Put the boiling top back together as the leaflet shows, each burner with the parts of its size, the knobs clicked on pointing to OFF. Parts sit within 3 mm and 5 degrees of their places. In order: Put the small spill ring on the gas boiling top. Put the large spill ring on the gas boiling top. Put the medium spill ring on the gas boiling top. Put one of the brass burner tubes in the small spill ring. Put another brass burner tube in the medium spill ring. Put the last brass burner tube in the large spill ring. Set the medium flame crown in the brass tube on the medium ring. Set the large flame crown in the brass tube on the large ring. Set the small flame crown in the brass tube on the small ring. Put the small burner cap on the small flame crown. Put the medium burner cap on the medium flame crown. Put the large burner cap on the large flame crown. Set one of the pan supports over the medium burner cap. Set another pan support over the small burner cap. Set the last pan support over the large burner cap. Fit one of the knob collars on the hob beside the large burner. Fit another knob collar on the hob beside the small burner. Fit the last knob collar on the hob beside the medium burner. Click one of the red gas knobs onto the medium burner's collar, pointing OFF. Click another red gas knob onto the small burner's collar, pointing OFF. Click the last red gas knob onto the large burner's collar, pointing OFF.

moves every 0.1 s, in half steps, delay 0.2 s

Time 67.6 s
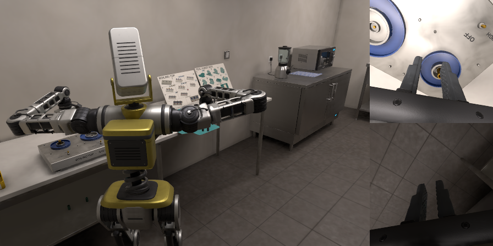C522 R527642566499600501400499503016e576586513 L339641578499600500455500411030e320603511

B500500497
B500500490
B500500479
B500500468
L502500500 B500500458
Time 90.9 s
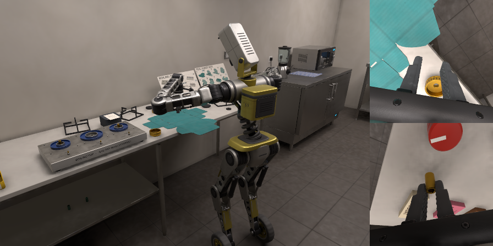C522 R637667794505591541401499513014e666594709 L490641643500600500478500402030e466608578

R566428464
R568430464e564478456
R566432464
R560440468
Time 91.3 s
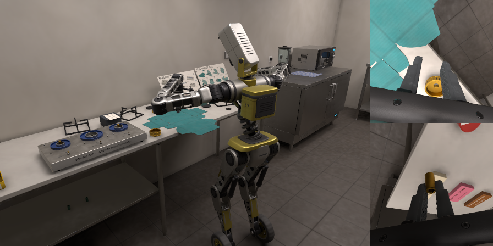C522 R651651787505591541401499513014e682588700 L490641643500600500478500402030e466608578

R550448474
R536462482
R524476488
R512488494
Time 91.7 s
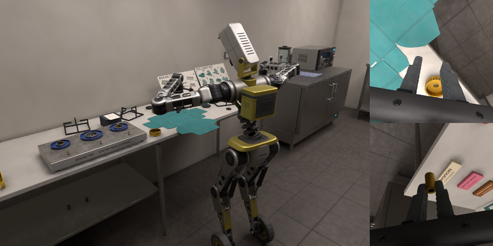C522 R663638781504591541401499513014e691588692 L490641643500600500478500402030e466608578

hold
hold
hold
B500500501
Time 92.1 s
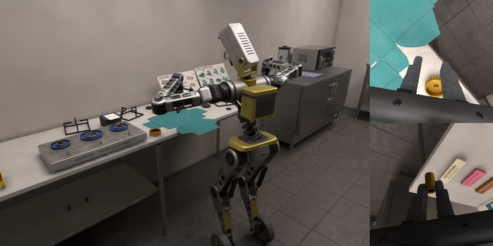C522 R665636779505591541401499513014e691588691 L490641643500600500478500402030e466608578

B500500505
B500500511
B500500518
B500500524
R498500500 B500500529
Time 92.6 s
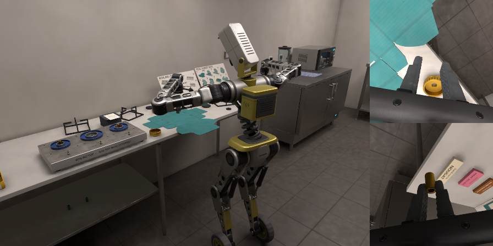C522 R662636781504591541401499511014e690588693 L489641641500600500480500402030e467608576

B500500534
L500500498 B500500540
R498500500 B500500546
B500500550
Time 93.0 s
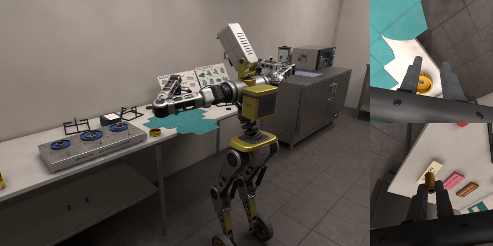C522 R646636786500591541400499503014e682588701 L486641632500600500488501401030e470608565

B500500555
R500498500 B500500559
B500500563
R498498500 B500500567
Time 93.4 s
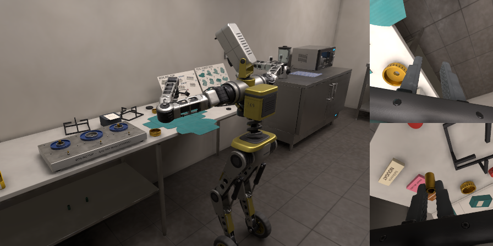C522 R613636792493591540401499485014e660588716 L483641612500600501506501400030e480608540

B500500571
B500500574
R500500500 L500500498498498500500 B500500576
B500500578
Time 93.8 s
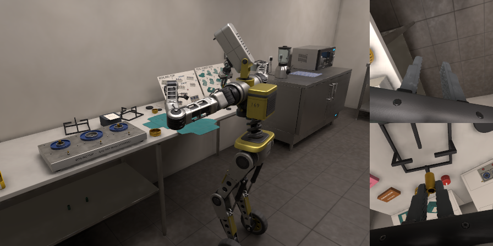C522 R577636792486591538406499467014e641588726 L484641591500600501524501403030e492608523

L500500500500500500500 B500500580
B500500582
B500500583
B500500583
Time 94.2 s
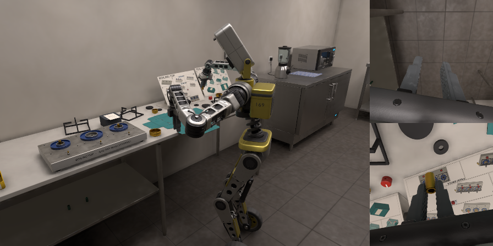C522 R532636783477591534416499445014e610588733 L490641565500600500548500412030e514608500

B500500583
B500500583
B500500582
B500500581
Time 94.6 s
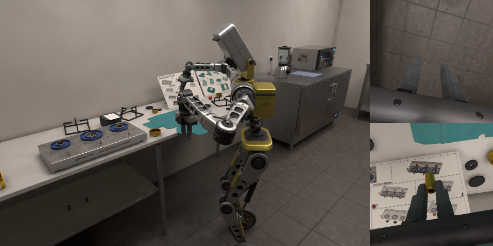C522 R488636761469591527433499426014e576588733 L503641539500600500569500427030e543608483

B500500580
B500500578
B500500575
B500500572
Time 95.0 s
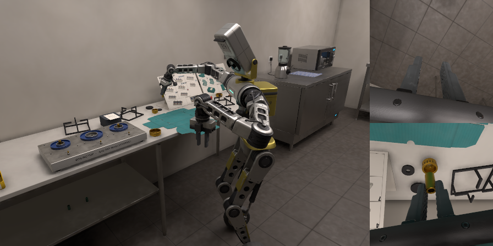C522 R448636725463591517457499410014e537588721 L525641516500600500586500449030e583608473

B500500569
B500500566
B500500562
B500500558
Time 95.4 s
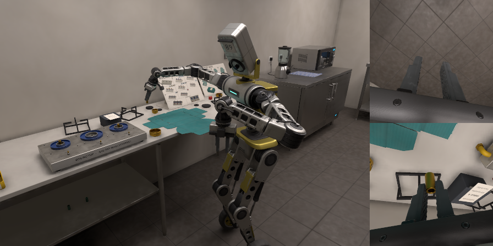C522 R428636694460591510475499403014e518588710 L543641504500600500594500467030e605608473

R500500502 B500500553
B500500548
B500500543
L498500500 B500500538
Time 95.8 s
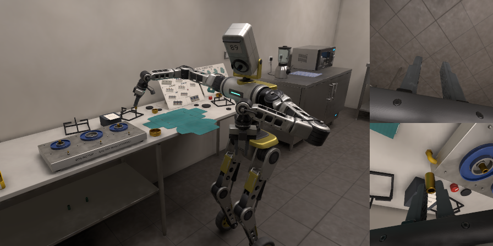C522 R414636662459591502493500400014e500588694 L562641497500600500599500485030e628608477

R502500502 B500500533
B500500527
B500500521
B500500516
